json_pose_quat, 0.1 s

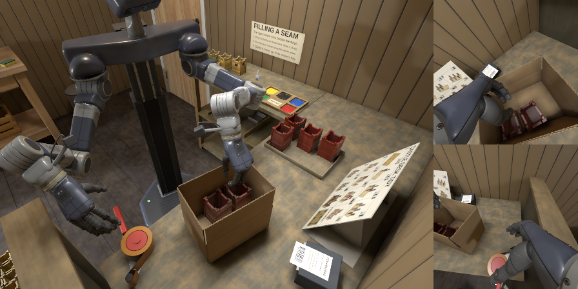R 572 -262 302, -17 49 -86, 99 9 -14, 96, tips 15 -12 123, 21 106 124, 4 107 125, -13 107 122, -29 105 102. L 610 92 260, -16 -17 -97, -97 -18 19, 16, tips 15 -31 124, 24 -63 126, 6 -62 126, -10 -40 66, -22 -39 59. Base. Camera 1048 -147 862, -67 31 -67, 44 90 -3
{"right": {"position": [0.572, -0.262, 0.302], "rotation": [0.238, -0.664, -0.698, -0.123], "gripper": 0.096, "thumb": [0.015, -0.012, 0.123], "index": [0.021, 0.106, 0.124], "middle": [0.004, 0.107, 0.125], "ring": [-0.013, 0.107, 0.122], "little": [-0.029, 0.105, 0.102]}, "left": {"position": [0.610, 0.092, 0.260], "rotation": [0.115, 0.767, -0.631, -0.008], "gripper": 0.016, "thumb": [0.015, -0.031, 0.124], "index": [0.024, -0.063, 0.126], "middle": [0.006, -0.062, 0.126], "ring": [-0.010, -0.040, 0.066], "little": [-0.022, -0.039, 0.059]}, "base": [0.000, 0.000, 0.000]}

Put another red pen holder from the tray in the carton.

{"right": {"position": [0.572, -0.261, 0.302], "rotation": [0.237, -0.664, -0.698, -0.123], "middle": [0.004, 0.107, 0.126], "little": [-0.028, 0.104, 0.102]}, "left": {"position": [0.589, 0.133, 0.272], "rotation": [0.109, 0.771, -0.628, -0.011], "thumb": [0.015, -0.031, 0.125], "little": [-0.021, -0.039, 0.059]}}
